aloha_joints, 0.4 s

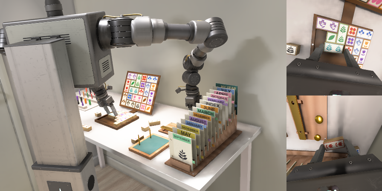R joints 79 66 -123 102 -50 -14 -134, 374 -493 869, -1 -3 -100, 97 -22 0, 62. L joints 62 13 -99 90 -54 -33 -56, 468 11 843, 20 -24 -95, -53 -84 10, 66. Torso joints 873. Base. Camera -890 -581 1452, 91 25 -33, 23 -97 -11
[1.078, 0.220, -1.728, 1.565, -0.947, -0.583, -0.982, 0.60, 1.386, 1.155, -2.144, 1.785, -0.876, -0.240, -2.341, 0.56, 0.873, 0.000, 0.000, 0.000]

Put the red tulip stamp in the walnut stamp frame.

[1.118, 0.254, -1.703, 1.656, -1.034, -0.575, -0.899, 0.40, 1.362, 0.898, -2.084, 1.882, -0.980, -0.331, -1.931, 0.49, 0.874, 0.000, 0.000, 0.000]
